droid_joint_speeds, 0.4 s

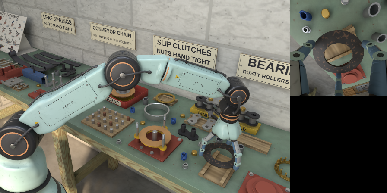R joints 51 45 57 9 71 6, 398 -495 76, 0 0 -100, 52 -86 0, 126, tips 0 -73 148, 62 35 147, -60 35 148. Torso joints 160. Base. Camera -337 -685 707, 71 51 -49, 59 -81 0

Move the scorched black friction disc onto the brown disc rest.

[-0.02, 0.11, 0.10, 0.02, -0.20, 0.02, 0.21, 0.000, 0.000, 0.000, 0.000, 0.000, 0.000, 0.000, 0.000, 0.000, 0.000, 0.000, 0.000, 0.000]
